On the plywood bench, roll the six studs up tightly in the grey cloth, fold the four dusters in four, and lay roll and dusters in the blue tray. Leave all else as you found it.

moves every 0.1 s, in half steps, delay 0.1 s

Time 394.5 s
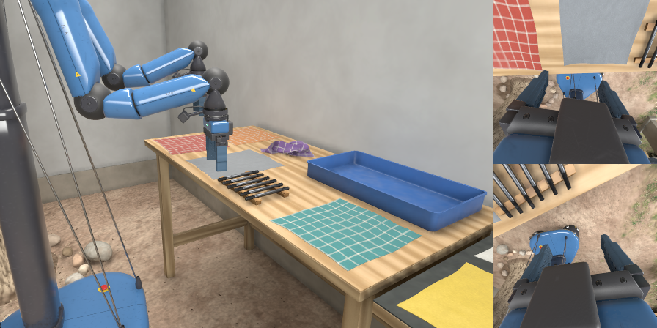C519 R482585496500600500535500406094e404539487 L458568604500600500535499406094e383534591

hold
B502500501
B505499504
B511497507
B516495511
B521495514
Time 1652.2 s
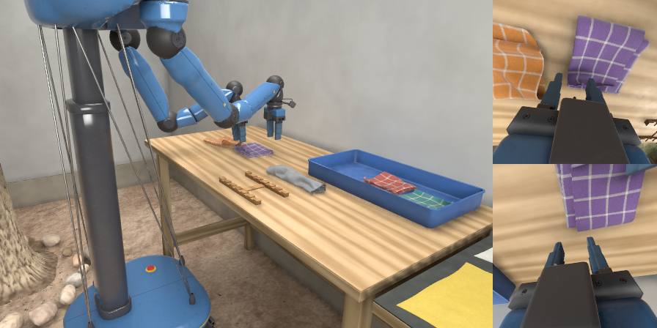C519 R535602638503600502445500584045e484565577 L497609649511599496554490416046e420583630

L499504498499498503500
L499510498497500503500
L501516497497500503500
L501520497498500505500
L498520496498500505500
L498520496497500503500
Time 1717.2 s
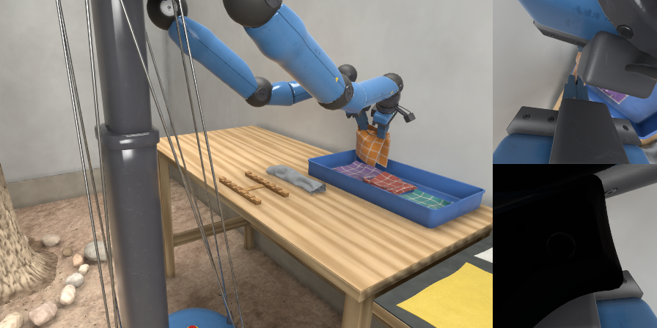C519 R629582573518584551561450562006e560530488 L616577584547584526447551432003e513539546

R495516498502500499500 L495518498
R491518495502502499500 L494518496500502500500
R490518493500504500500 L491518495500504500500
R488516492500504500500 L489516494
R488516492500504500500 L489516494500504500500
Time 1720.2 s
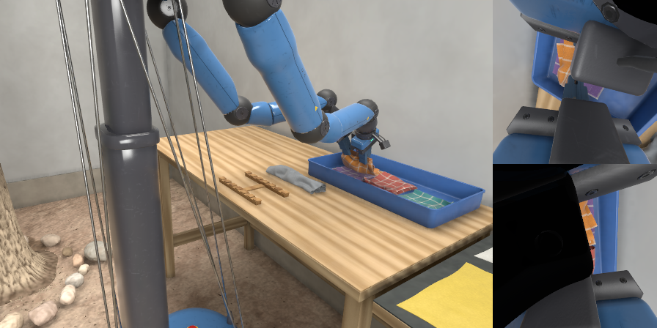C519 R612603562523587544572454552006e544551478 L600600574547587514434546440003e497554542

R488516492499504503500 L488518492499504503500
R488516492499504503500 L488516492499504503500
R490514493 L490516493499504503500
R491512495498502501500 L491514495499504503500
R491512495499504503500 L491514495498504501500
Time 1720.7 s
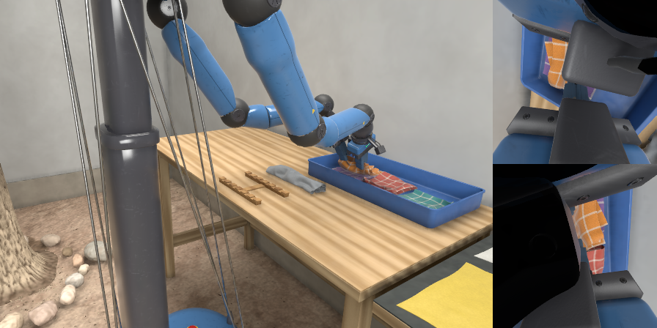C519 R609607560523588542574456551006e542553477 L597604572546588511431544442003e494556542

R491510495 L491514495498504501500
R493510494498504501500 L491512495
R493508494 L494510496501504502500
R496506495500502500500 L496510495
R497504497501502502500 L497506497498502501500
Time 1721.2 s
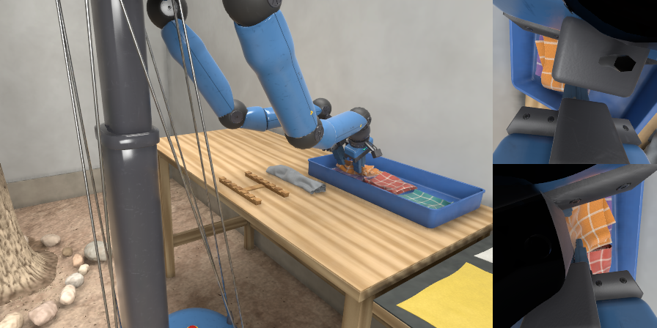C519 R607610559523589540576458549006e540554476 L595608571545589509428543445003e492557541

L497504499
hold
R500500500
hold
R500498500500500500504 L498498501500500500510
R497498499499500503500 L497500499499502503507
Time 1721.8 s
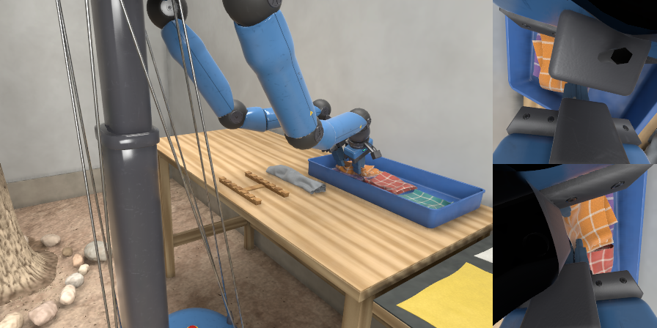C519 R607611559523589540577458548006e540554475 L595609571545589508428542444003e492557542

R494498496495500504518 L494502496498502505521
R493498494494500507500 L493502494497500508500
R490498493494500507515 L490500493495500509518
R490498493496498506500 L490500493494502507500
R488500492 L488502492496502506500
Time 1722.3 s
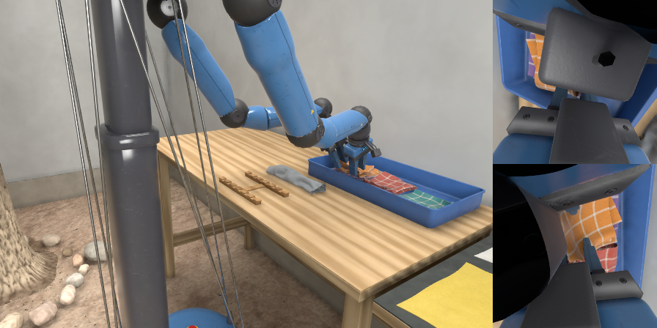C519 R605611558519591537579464550032e541553476 L593609570540591505425536444031e493556542

R488500492499500503500 L488500492
R486498493 L486500493
R488496492 L485500491
R484500489 L485498491
R485500491 L487498490
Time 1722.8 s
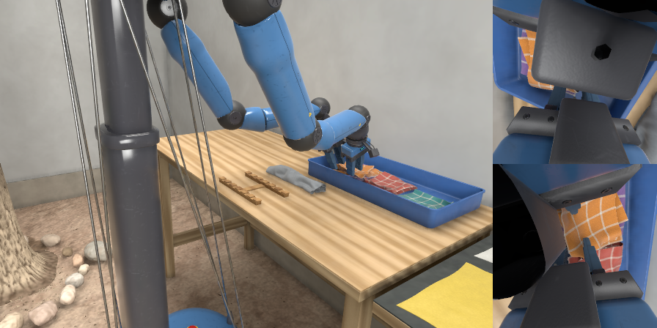C519 R601610555517592536579466550032e539555475 L590609568538592504424534444031e491558541

R488500492 L488500492
R490500493 L490500493
R492498497 L493498494
R495494498 L496494495
R497490497 L497490499
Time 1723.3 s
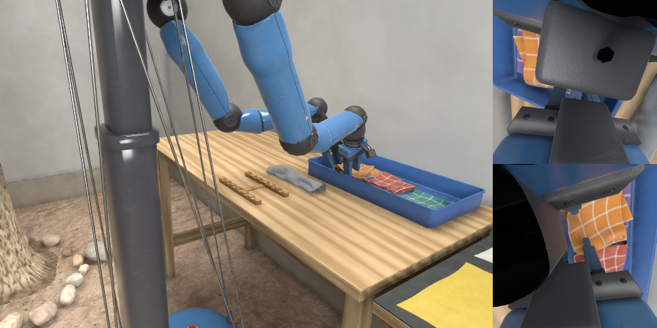C519 R599610554517592536579466550032e536557472 L587609566538592504424534444031e488560540

R499482498 L497482499498500501500
R499474498498500501500 L499476498
R499468498 L500470500499500503500
R498466501499500503500 L500468500
R498464501 L499466498
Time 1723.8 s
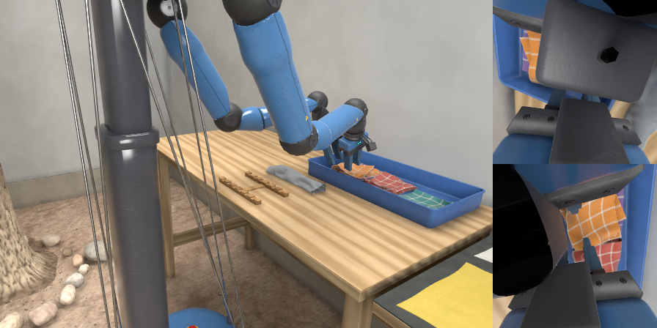C519 R598604553516592535579466551032e536557472 L587603566537593503424532444031e489559540

R500462500 L497466499499500503500
R499464498499500503500 L498466501
R499466498 L500468500
R500472500 L500474500498500501500
R498478501498498501500 L500478500
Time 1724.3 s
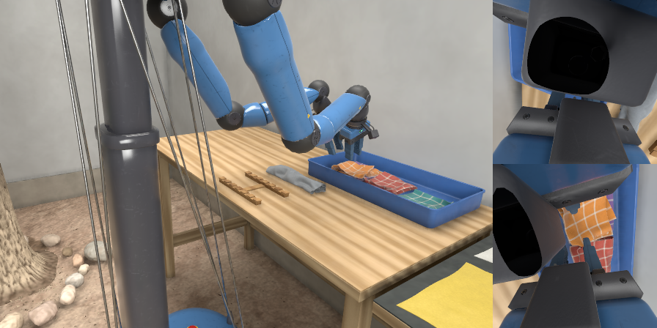C519 R598594553515593535580468551032e538556474 L586594565536593502423531444031e491558541

L500488500
R500496500500500500500
L499500498
hold
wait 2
R493498499498500501503 L492498501501500502503
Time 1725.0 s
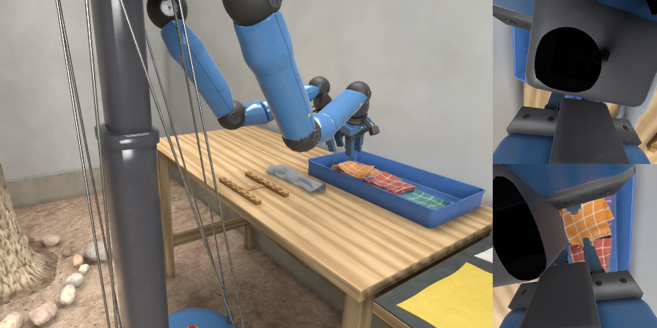C519 R598592553514593534580469551032e538556474 L586592565536593502423531444031e492558541

R487494495497500499508 L482496504501500502508
R481494491496500500500 L475494502502500504500
R475494489494502501513 L469492503500498504514
R473494488494502501500 L464492503500498504500
R471494489493500499505 L462494503501500506507
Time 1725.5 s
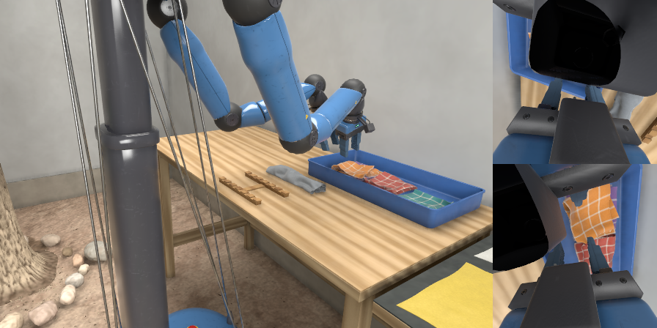C519 R593591551514594531580471552046e536557474 L580591566533594502423528443045e489559541

R468494488493500499500 L460494504501500506500
R468496486492500501504 L460496502501500506504
R468496488493500503500 L461498500501500506500
R469496489495500502504 L462498499501500506503
R471500489493500503500 L464502498501500506500
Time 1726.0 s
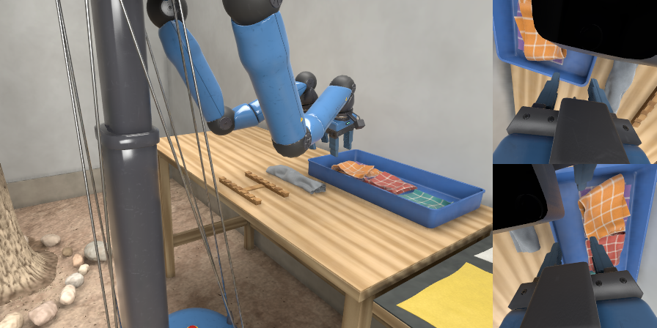C519 R585589548514596525581475554059e532559473 L569590567528596503421525443058e483562540

R470504487493500503503 L464504498499500507503
R467508488493498503500 L464508498497500508500
R467512488493498503503 L463510496499498507503
R467514488491500504500 L461514495500498509500
R464518487492500506503 L461518495498500510503
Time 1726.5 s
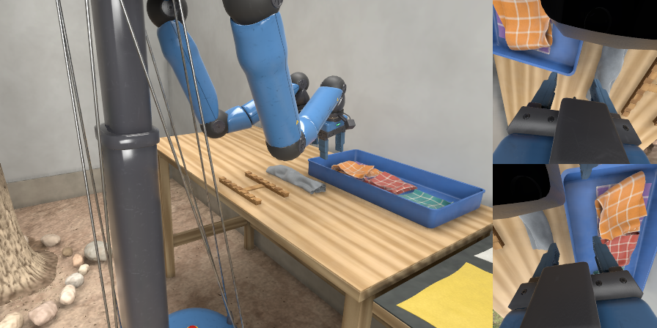C519 R576592544511598518581481556065e528561471 L559592566521598502420519443064e478564539

R463520490492498506500 L461520495496500511500
R463522490492498506500 L461522495499498512503
R465522489492498508500 L463522495499498512500
R467522490492498508504 L463522495498498510500
R470522491492498506500 L465522496497498508500
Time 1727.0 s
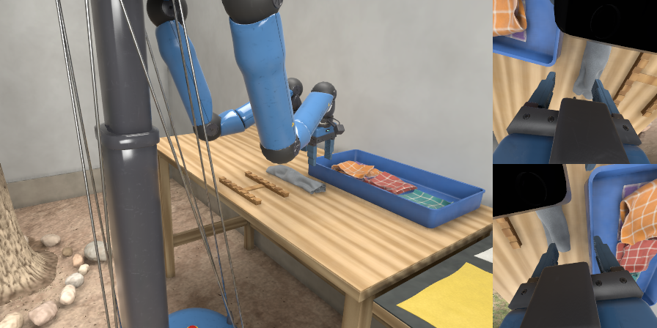C519 R566597541505599510581490558072e525562470 L548598565512599500420509441070e472566537

R470522491493498505500 L469522494497498508503
R473520492493498505500 L472520495498498510500
R477518493493498505500 L474518496497500508500
R482514495495498504500 L481516495498500505500
R485512496497498503503 L485512496500498504500
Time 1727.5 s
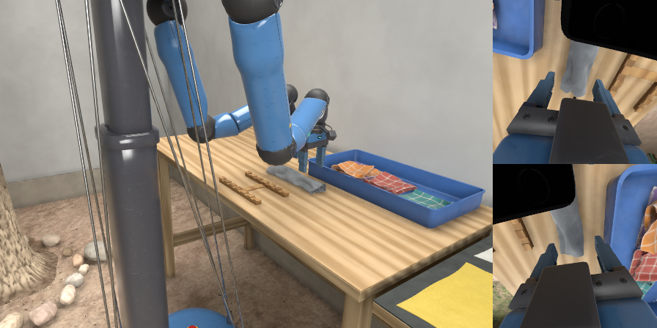C519 R559603539500600504580498560072e522563469 L540603563504600497420502440073e468568536

R490506498499500503500 L492506497
R497502499
hold
hold
hold
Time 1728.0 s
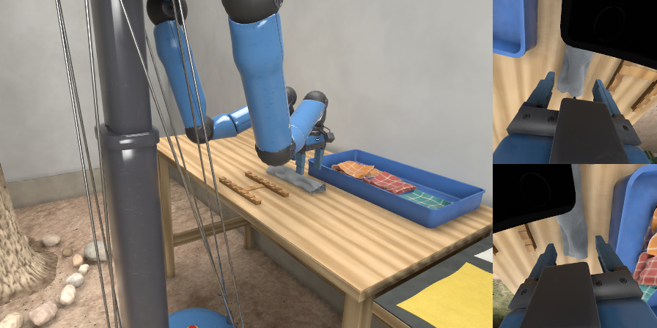C519 R557605539498600503580499560075e522563468 L539605563503600498420501440073e466568535

hold
R498504501 L500504500
R498512501 L498512501
R497518499 L498518501
R497520499 L499520503
R498520501 L499522503
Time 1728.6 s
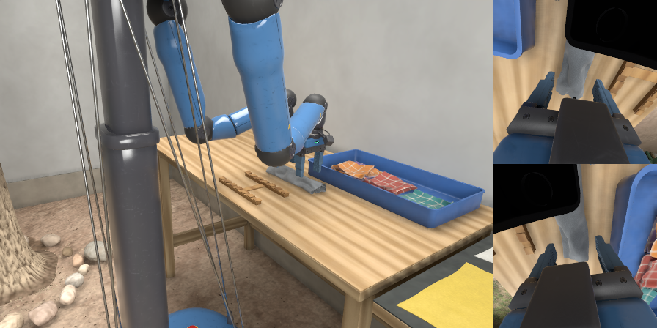C519 R557608539498600503580500560075e522564468 L539608563503600498420501440073e466568535

R498522501 L498522501
R497524499 L498524501
R498522501 L501522502
R498520501 L500518500
R498516501 L500516500
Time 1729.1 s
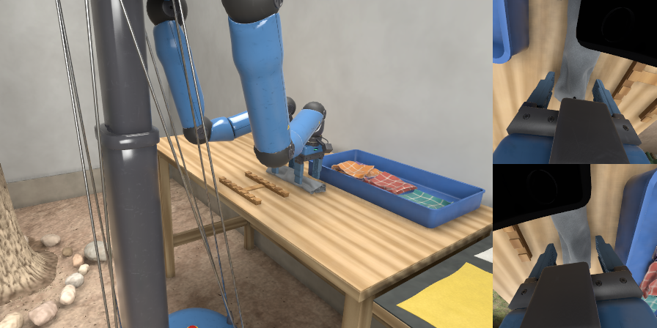C519 R556614539498600503580500560075e521564467 L539614564503600498420501439073e465569535

R499514498 L500514500
R500512500 L500512500
R500510500 L500510500
R500508500 L500508500
R499508498 L500506500
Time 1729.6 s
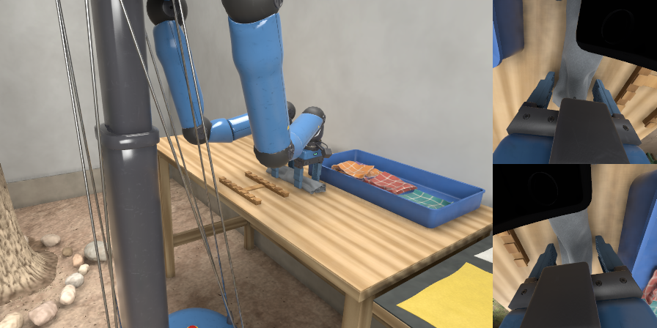C519 R556617539498600503580499560075e521564467 L539617564503600498420501439073e464569534

L500506500
R500502500
hold
hold
hold
R500500500500500500494 L500500500498502501496
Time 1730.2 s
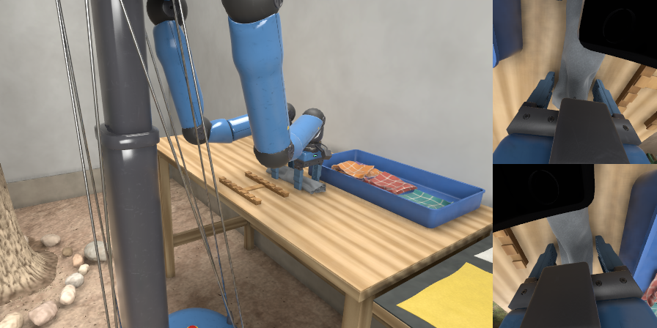C519 R556618539498600503580499560075e521564467 L539619564503600498420501439073e464569534

hold
L500498500500500500500
hold
hold
hold
R500498500500500500496 L500500500500500500496
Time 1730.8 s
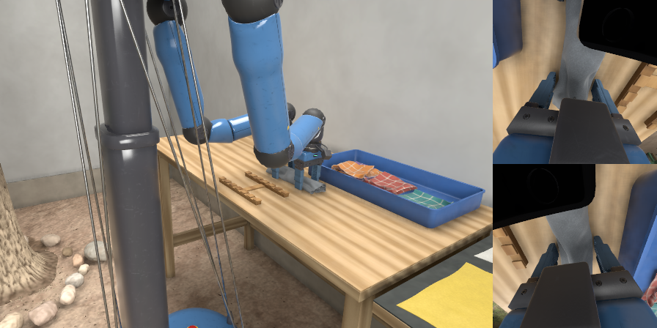C519 R556619539498600503580499560069e521564467 L539618564503600497420500440069e464569534

hold
R500500500500500500496 L500500500500500500496
hold
R499500498500500500494 L500498500500500500493
hold
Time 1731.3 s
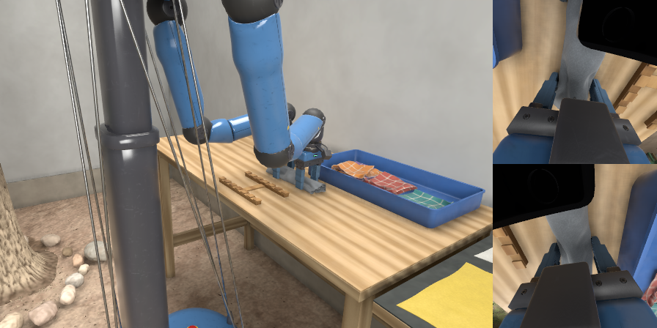C519 R556619539498600503580499560061e521564467 L539619564502600497420500440061e464569534

L499500498500500500503
hold
R498500501500500500497 L500500500500500500497
hold
hold
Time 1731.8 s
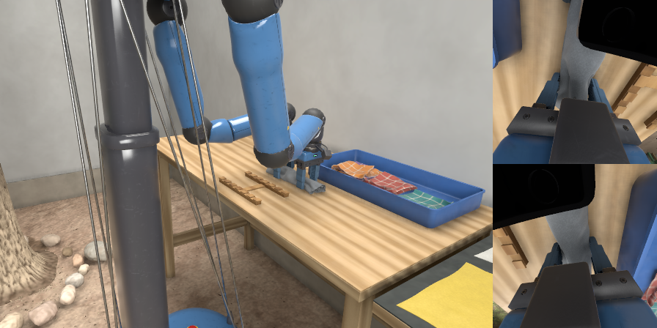C519 R556618539499600503580499560052e521564467 L539619564502600497420500440057e464569534

hold
L500498500500500500493
hold
R500498500500500500496 L500500500500500500497
hold
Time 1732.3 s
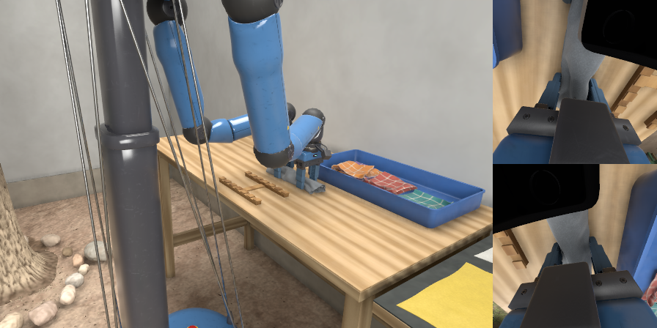C519 R556619539499600503580499560052e521564467 L539618564502600497420500440050e464569534

hold
hold
hold
hold
R499500498500500500496 L500500500500500500497
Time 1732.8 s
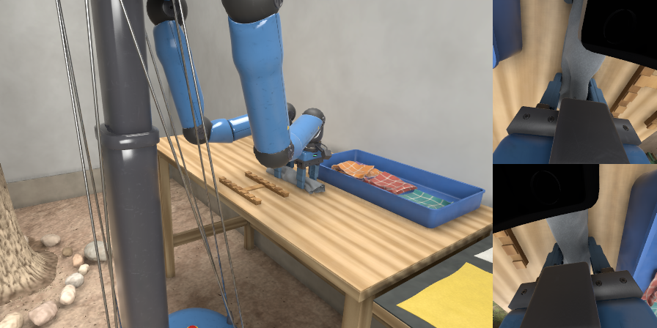C519 R556618539499600503580499560048e521564467 L539619564502600497420500440047e464569534

hold
R500500500
hold
R500500500500500500497 L500498500500500500496
hold
